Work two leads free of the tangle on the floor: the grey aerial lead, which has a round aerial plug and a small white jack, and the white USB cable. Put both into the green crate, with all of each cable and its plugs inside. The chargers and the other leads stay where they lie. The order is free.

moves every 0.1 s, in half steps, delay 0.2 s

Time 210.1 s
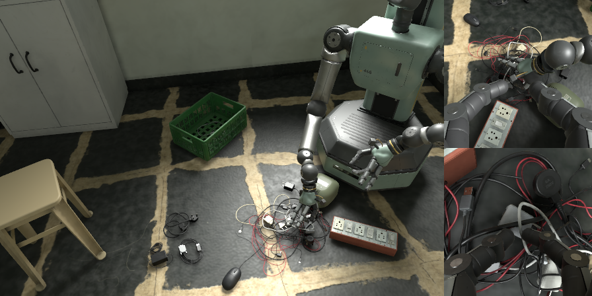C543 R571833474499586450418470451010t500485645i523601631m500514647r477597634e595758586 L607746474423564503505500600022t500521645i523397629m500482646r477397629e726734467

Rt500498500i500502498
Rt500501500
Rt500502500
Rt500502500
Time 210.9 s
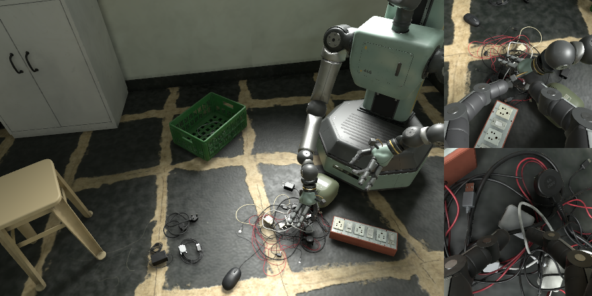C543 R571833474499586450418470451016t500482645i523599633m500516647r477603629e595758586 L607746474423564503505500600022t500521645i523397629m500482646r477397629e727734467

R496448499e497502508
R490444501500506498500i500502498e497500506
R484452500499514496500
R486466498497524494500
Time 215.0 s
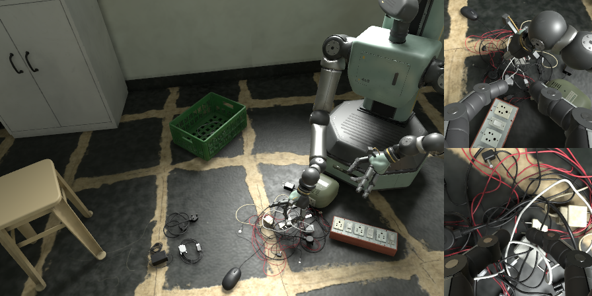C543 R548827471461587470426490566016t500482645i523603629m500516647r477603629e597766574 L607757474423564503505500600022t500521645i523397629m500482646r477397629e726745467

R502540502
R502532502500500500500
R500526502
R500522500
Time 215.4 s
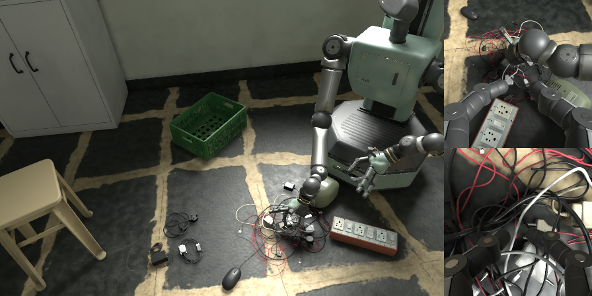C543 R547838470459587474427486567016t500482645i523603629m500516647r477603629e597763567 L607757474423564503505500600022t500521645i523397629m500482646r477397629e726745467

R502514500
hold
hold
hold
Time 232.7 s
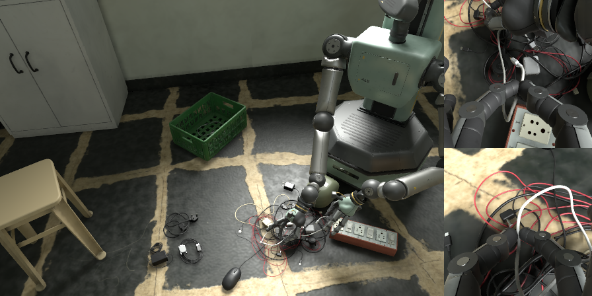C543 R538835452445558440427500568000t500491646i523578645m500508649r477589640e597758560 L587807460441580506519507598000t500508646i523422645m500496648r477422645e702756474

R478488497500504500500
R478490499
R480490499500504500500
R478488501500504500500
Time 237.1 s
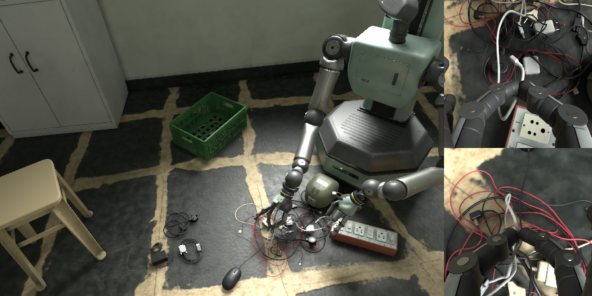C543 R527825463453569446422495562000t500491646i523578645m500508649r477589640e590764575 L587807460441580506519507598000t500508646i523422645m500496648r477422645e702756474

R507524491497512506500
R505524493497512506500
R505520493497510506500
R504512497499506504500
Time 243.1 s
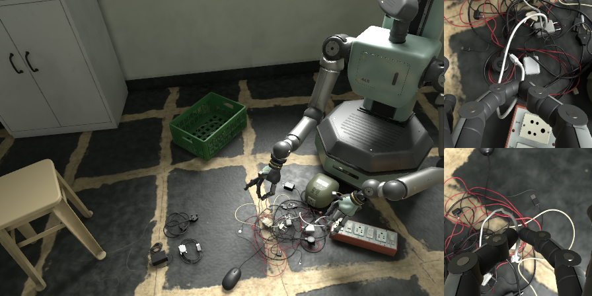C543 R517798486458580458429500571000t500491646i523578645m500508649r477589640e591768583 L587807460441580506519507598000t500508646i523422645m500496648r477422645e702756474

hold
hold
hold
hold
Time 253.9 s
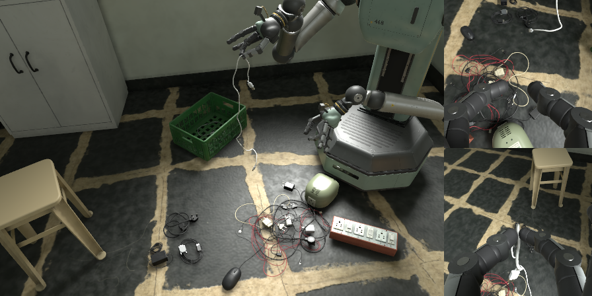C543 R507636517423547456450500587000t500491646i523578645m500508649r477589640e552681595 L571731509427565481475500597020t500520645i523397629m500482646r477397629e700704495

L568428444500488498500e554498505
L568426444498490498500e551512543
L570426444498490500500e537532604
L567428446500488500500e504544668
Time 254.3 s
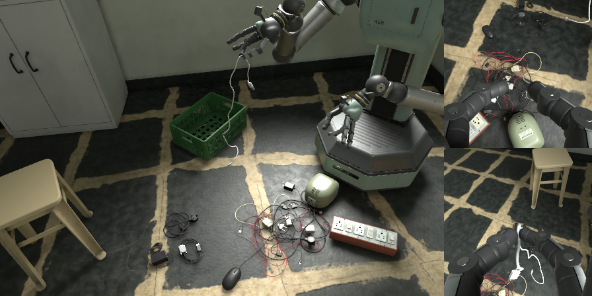C543 R507636517423547456450500587000t500491646i523578645m500508649r477589640e552681595 L586716497429566475467499594020t500520645i523397629m500482646r477397629e712702492

L568432444500486498500e465534695
R502498502 L570436444501488496500e435514673
L561446451498490498500e431500610
L534470472e460498541
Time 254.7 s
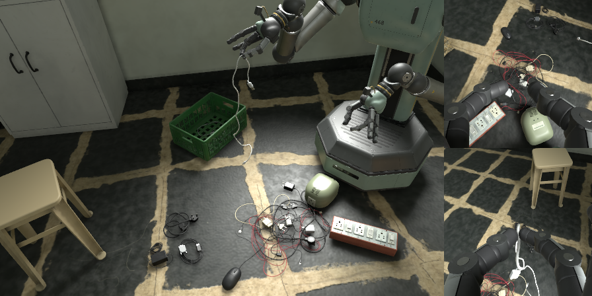C543 R507636517423547456450500587000t500491646i523578645m500508649r477589640e552681595 L600700486431566470460499591020t500520645i523397629m500482646r477397629e713709526

Le490500501
L502496496500498500500
L500498498
hold
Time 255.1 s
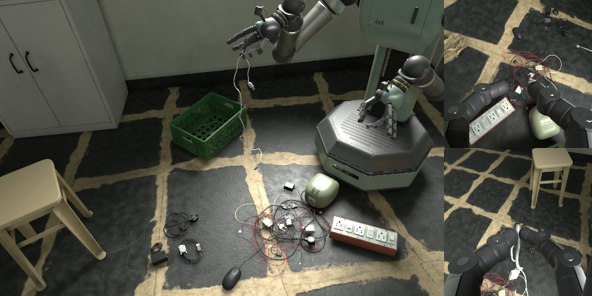C543 R507636517423547456450500587000t500491646i523578645m500508649r477589640e552681595 L608693479433567467456500590020t500520645i523397629m500482646r477397629e704709542

hold
hold
hold
hold
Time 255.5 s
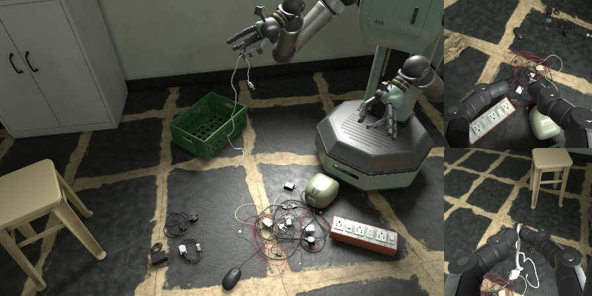C543 R507636517423547456450500587000t500491646i523578645m500508649r477589640e552681595 L608693479434567467455500589020t500520645i523397629m500482646r477397629e704709541

hold
hold
hold
hold
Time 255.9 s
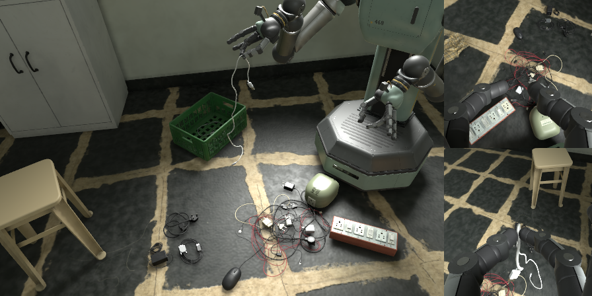C543 R507636517423547456450500587000t500491646i523578645m500508649r477589640e552681595 L608693479434567467455500589020t500520645i523397629m500482646r477397629e704709540

hold
hold
hold
hold
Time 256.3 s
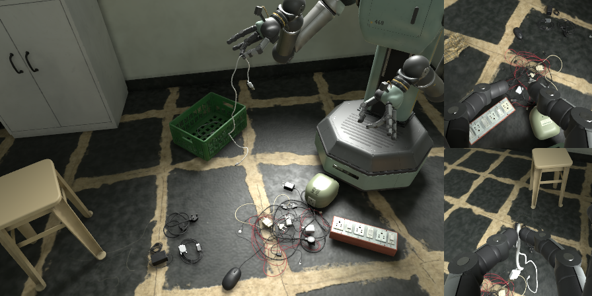C543 R507636517423547456450500587000t500491646i523578645m500508649r477589640e552681595 L608693479434567467455500589020t500520645i523397629m500482646r477397629e704709540

hold
hold
hold
hold
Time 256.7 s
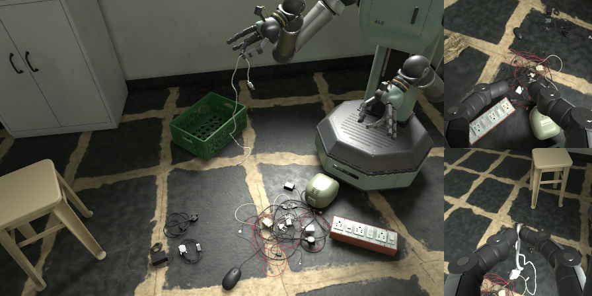C543 R507636517423547456450500587000t500491646i523578645m500508649r477589640e552681595 L608693479434567467455500589020t500520645i523397629m500482646r477397629e704709541

hold
hold
hold
hold
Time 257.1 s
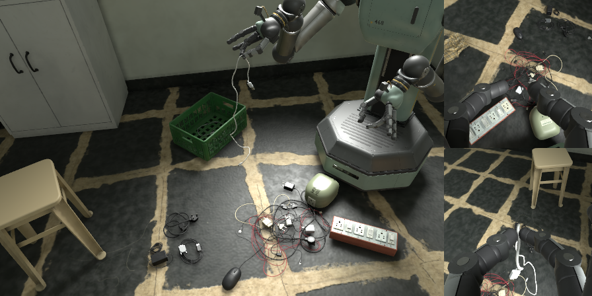C543 R507636517423547456450500587000t500491646i523578645m500508649r477589640e552681595 L608693479434567467455500589020t500520645i523397629m500482646r477397629e704709541

hold
hold
hold
hold
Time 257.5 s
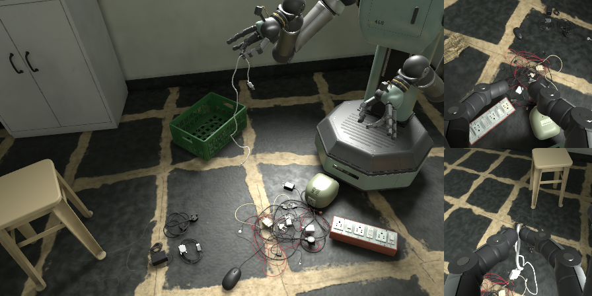C543 R507636517423547456450500587000t500491646i523578645m500508649r477589640e552681595 L608693479434567467455500589020t500520645i523397629m500482646r477397629e704709541

hold
hold
hold
hold
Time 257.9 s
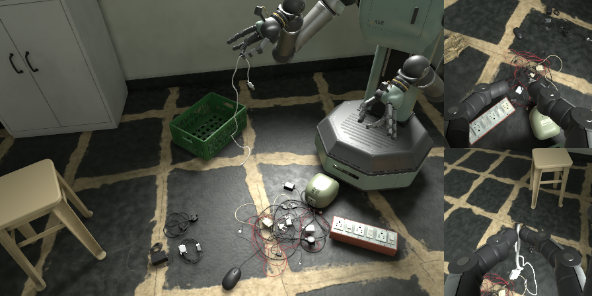C543 R507636517423547456450500587000t500491646i523578645m500508649r477589640e552681595 L608693479434567467455500589020t500520645i523397629m500482646r477397629e704709541

hold
hold
hold
hold
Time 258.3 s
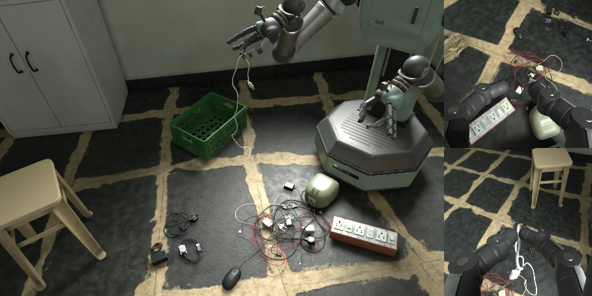C543 R507636517423547456450500587000t500491646i523578645m500508649r477589640e552681595 L608693479434567467455500589020t500520645i523397629m500482646r477397629e704709541

hold
hold
R499498504500502500500 L502498498
R491498519500506500500 L500492482500496500500
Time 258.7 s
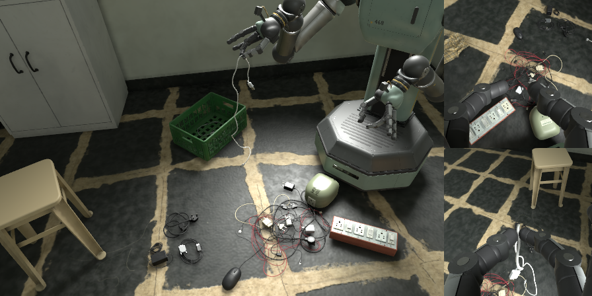C543 R507636517423547456450500587000t500491646i523578645m500508649r477589640e552681595 L608693479434567467455500589020t500520645i523397629m500482646r477397629e704709541

R479498540500510498500 L499486460500492500500
R463500564501516496500 L498480439500488500500
R451500584501520494500 L497476427500484500500
R445498594502522496500 L498474423500482500500
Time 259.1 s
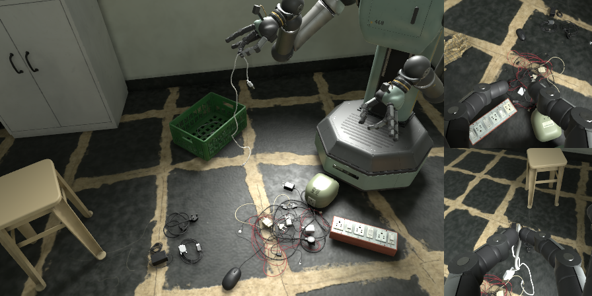C543 R504636521422548459454500589000t500491646i523578645m500508649r477589640e551681598 L608691475435567465453500588020t500520645i523397629m500482646r477397629e700710539

R445498594502524496500 L498474421500482500500
R445500594501524494500 L498474421500482500500
R445500596501524494500 L498474421500482500500
R447498594502524496500 L498474421498484500500
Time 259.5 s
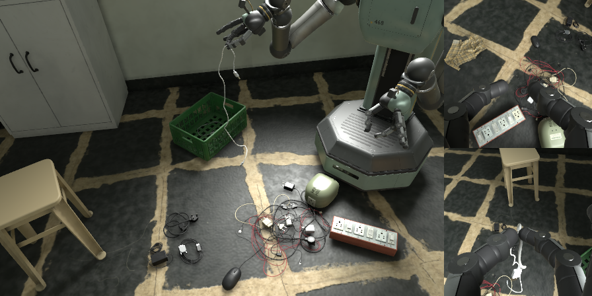C543 R493637540418551472468501595000t500491646i523578645m500508649r477589640e550680607 L607686458439567458442500582020t500520645i523397629m500482646r477397629e691709527

R447498594502524496500 L498474421498484502500
R447500596501524494500 L498474421500482502500
R449502596501526494500 L498474419500482500500
R451504597503526494500 L498474421500484500500
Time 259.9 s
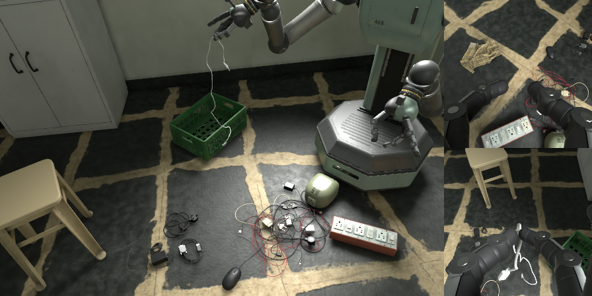C543 R481637561417554487485501599000t500491646i523578645m500508649r477589640e549679615 L606681441445567450433500574020t500520645i523397629m500482646r477397629e685707512

R453506599503526494500 L498474425500484500500
R457508597501524494500 L498480441500486502500
R459506596499520494500 L501486460498490502500
R464510594499518492500 L503492480
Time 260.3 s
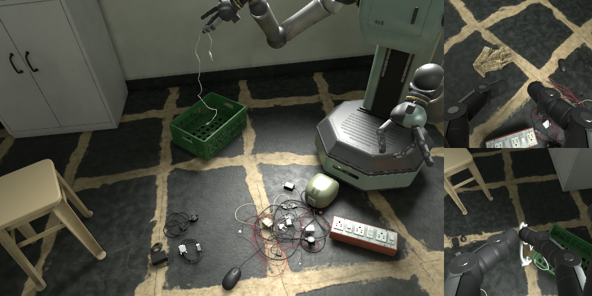C543 R469639582419559503504500600000t500491646i523578645m500508649r477589640e548676624 L605676424452567444424500565020t500520645i523397629m500482646r477397629e681702497

R468512595499518492500
R472514595499518492500 L500498500500500500500
R473518597499518492500
R476522594499518490500 L502498500
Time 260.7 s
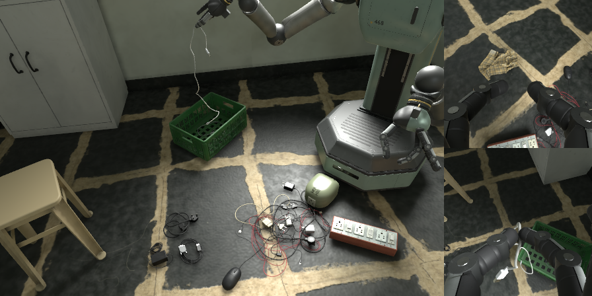C543 R461642603424563513518501598000t500491646i523578645m500508649r477589640e549675628 L605674418454567441421500561020t500520645i523397629m500482646r477397629e681700493

R478528592497518490500
R481542582497516490500
R483556570497514490500
R487570551497508490500
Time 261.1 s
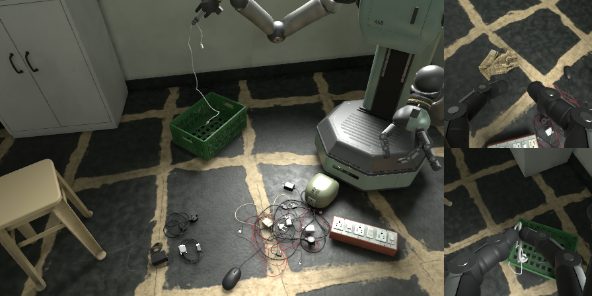C543 R455647624431569522531501595000t500491646i523578645m500508649r477589640e549674632 L605674418454567441421500561020t500520645i523397629m500482646r477397629e681700492

R492578531497502490500
R496586516497500492500
R499586508499500492500
R499586504499498492500
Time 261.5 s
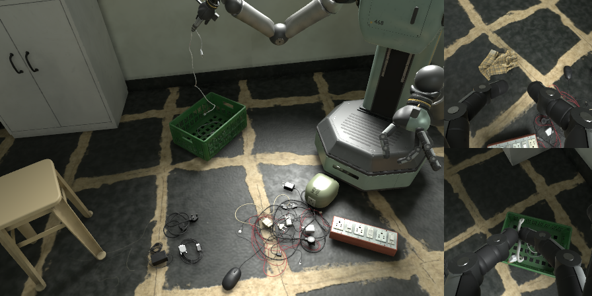C543 R452662636439575524536500593000t500491646i523578645m500508649r477589640e553678632 L605674418454567441421500561020t500520645i523397629m500482646r477397629e681700492

R499586504497498492500
R499586504497500492500
R501586508497500494500
R502584514497498494500
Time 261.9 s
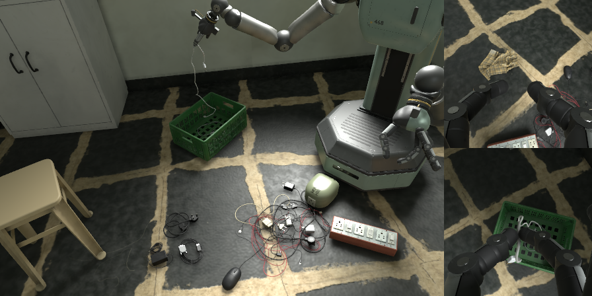C543 R451682637444580522535500594000t500491646i523578645m500508649r477589640e558685628 L605674418454567441421500561020t500520645i523397629m500482646r477397629e681700492

R506582519497498494500
R507580521499498496500
R509580525501498496500
R508576529501496496500e520516488
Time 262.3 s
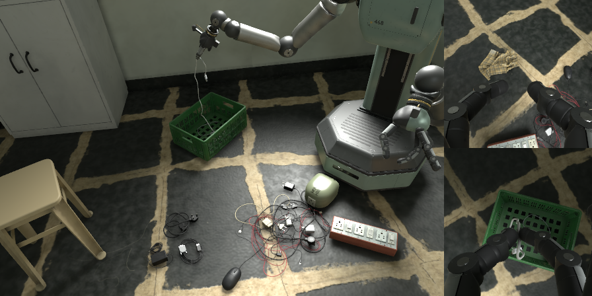C543 R451701640448583519534500594000t500491646i523578645m500508649r477589640e562690622 L605674418454567441421500561020t500520645i523397629m500482646r477397629e681700492

R510574534498496498500e518514488
R511576536498498498500
R510574534498498498500
R510574536500498498500
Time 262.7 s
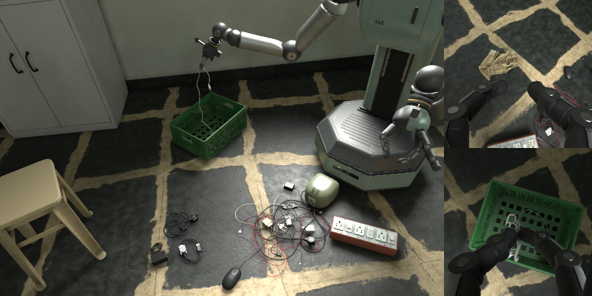C543 R452718647450585517532500595000t500491646i523578645m500508649r477589640e566694619 L605674418454567441421500561020t500520645i523397629m500482646r477397629e681700492

R510574534500498498500
R511574528498498498500
R507574521498498498500
R504574513
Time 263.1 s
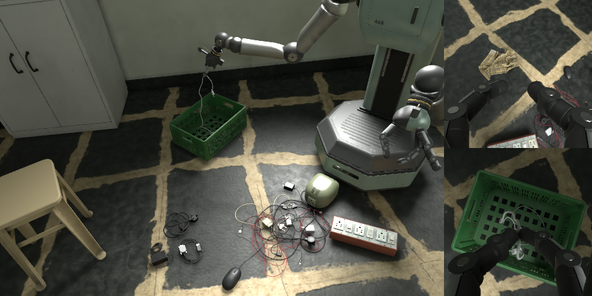C543 R454735654451586516531500595000t500491646i523578645m500508649r477589640e568695617 L605674418454567441421500561020t500520645i523397629m500482646r477397629e681700492

R503570506
R504562502
R502552500
R502528500
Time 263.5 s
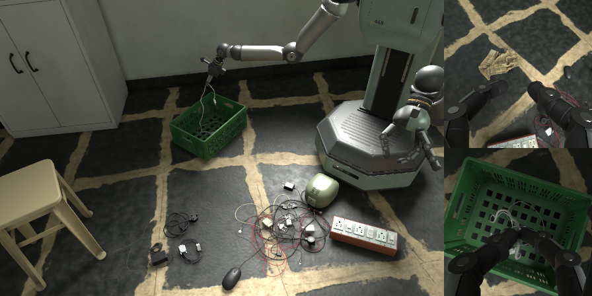C543 R455752657452587515530500595000t500491646i523578645m500508649r477589640e567695617 L605674418454567441421500561020t500520645i523397629m500482646r477397629e681700492

R502506500
hold
hold
hold
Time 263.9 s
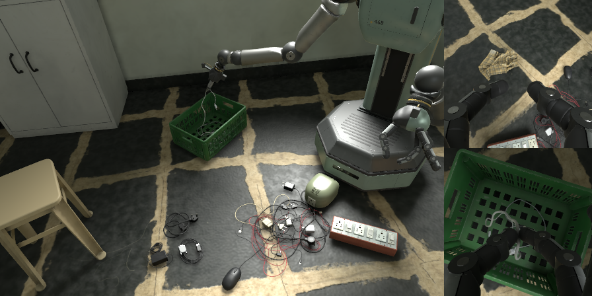C543 R455759657452587515530500595000t500491646i523578645m500508649r477589640e566694617 L605674418454567441421500561020t500520645i523397629m500482646r477397629e681700492

hold
hold
R500496500 L504500501
hold
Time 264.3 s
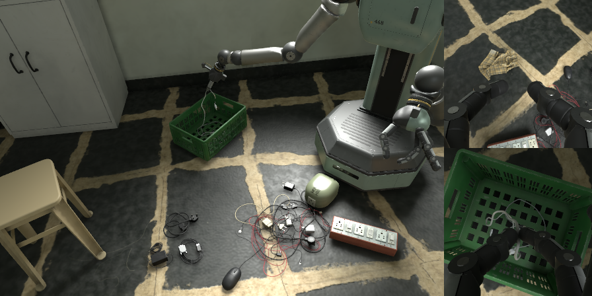C543 R455759657452587515530500595000t500491646i523578645m500508649r477589640e566694617 L605674418454567441421500561020t500520645i523397629m500482646r477397629e681700492

hold
hold
hold
hold
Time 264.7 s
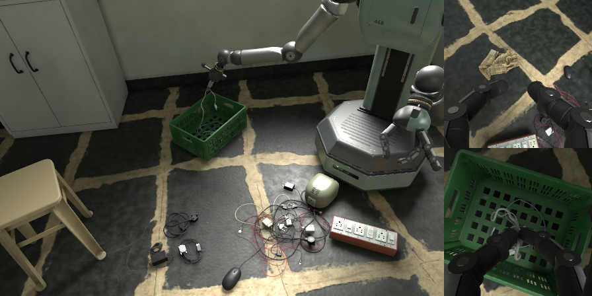C543 R455759657452587515530500595000t500491646i523578645m500508649r477589640e566694617 L606674418454567441421500561020t500520645i523397629m500482646r477397629e681700493

hold
hold
hold
hold
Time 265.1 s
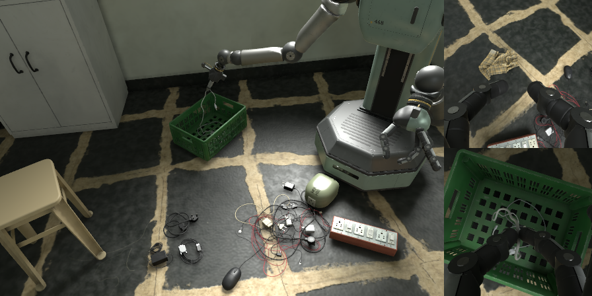C543 R455759657452587515530500595000t500491646i523578645m500508649r477589640e566694617 L606674418454567441421500561020t500520645i523397629m500482646r477397629e681700493

hold
hold
hold
hold
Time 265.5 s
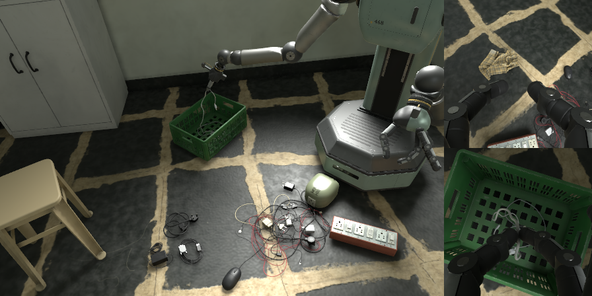C543 R455759657452587515530500595000t500491646i523578645m500508649r477589640e566694617 L606674418454567441421500561020t500520645i523397629m500482646r477397629e681700493

hold
hold
hold
hold
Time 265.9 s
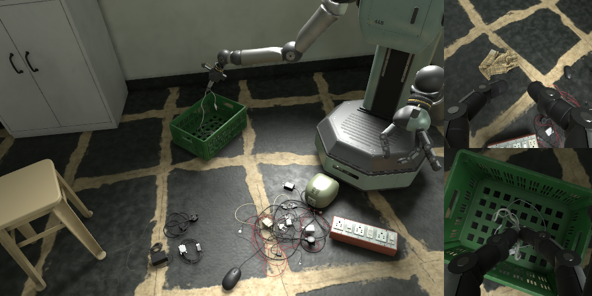C543 R455759657452587515530500595000t500491646i523578645m500508649r477589640e566694617 L606674418454567441421500561020t500520645i523397629m500482646r477397629e681700493

hold
hold
hold
hold
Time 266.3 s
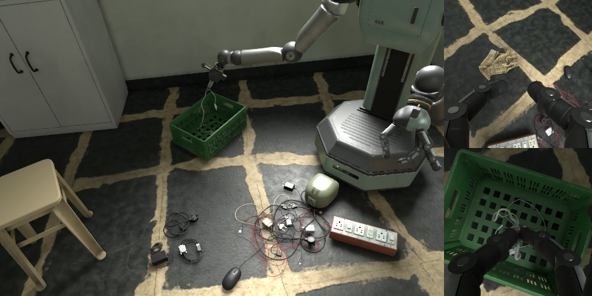C543 R455759657452587515530500595000t500491646i523578645m500508649r477589640e566694617 L606674418454567441421500561020t500520645i523397629m500482646r477397629e681700493

hold
R502500500e501502508 L502500500
R502506500e501508508 L502508500e498508502
R502516502e499518504 L502518500e498518502
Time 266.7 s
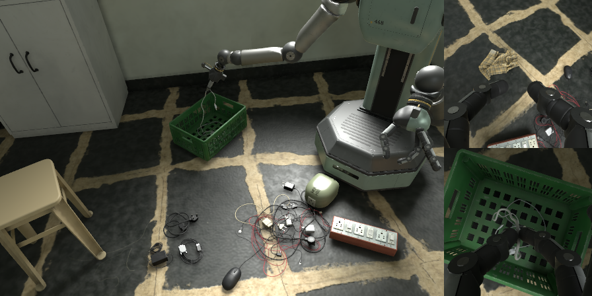C543 R455759657452587515530500595000t500491646i523578645m500508649r477589640e566694617 L606674418454567441421500561020t500520645i523397629m500482646r477397629e681700493

R500524500e498526500 L502526500e498528500
R500532498e498536500 L502532500e498534498
R500538498e498540500 L502540500e500540498
R502546500e498542502 L502548500e502544500
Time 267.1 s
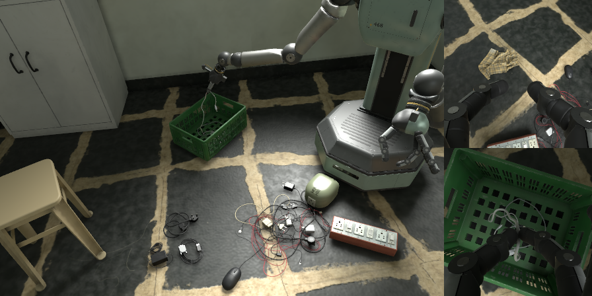C543 R455763658452587515530500595000t500491646i523578645m500508649r477589640e566698618 L606678418454567441421500561020t500520645i523397629m500482646r477397629e681703493

R500548500e496540501 L502550500e504546502
R500546500e498540502 L502548500e502544502
R500538500e498540500 L502542500e500542500
R502536500e500540500 L502540500e500540498
